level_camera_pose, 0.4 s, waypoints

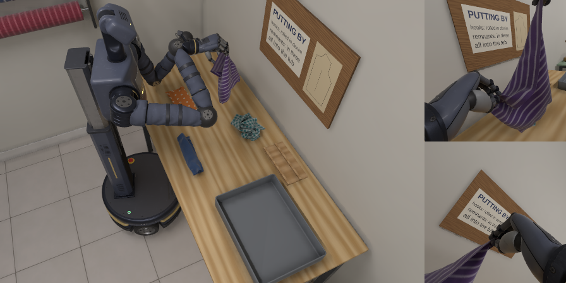R 65 937 1233, 69 70 18, 68 -72 17, 0, tips 11 44 124, 22 51 126, 2 49 125, -13 47 122, -27 49 109. L 47 1147 1378, 43 73 -54, -88 48 -4, 0, tips 15 -46 122, 23 -57 125, 4 -55 124, -12 -51 122, -27 -53 109. Base. Camera 1414, 1 79 61, 100 -1 0
R516734558569570518568428517000t500500500i500500500m500500500r500500500l500500500 L512787594543573446412548496000t500500500i500500500m500500500r500500500l500500500 B500500500

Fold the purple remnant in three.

Rt508533482i497477490m503491495 Lt504474485i496519492m500507497
